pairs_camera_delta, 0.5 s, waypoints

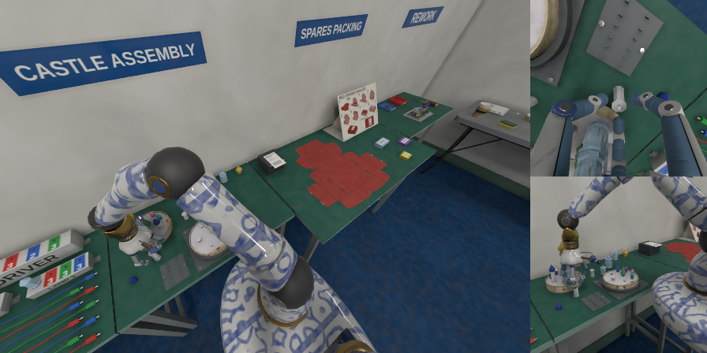R -427 280 658, -1 69 72, -82 41 -40, 36, tips 0 -26 147, 22 13 147, -22 13 146. Base. Camera 739, 0 -68 -73

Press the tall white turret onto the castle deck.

position x=+0 y=+12 z=+12 rotation rx=+0.1 ry=+0.0 rz=+0.0 grip=-1 thumb thumb_x=+0 thumb_y=+1 thumb_z=+0 index index_x=-2 index_y=-1 index_z=+0 middle middle_x=+0 middle_y=+0 middle_z=+0 | base forward=+0 left=+0 turn_left=+0.0
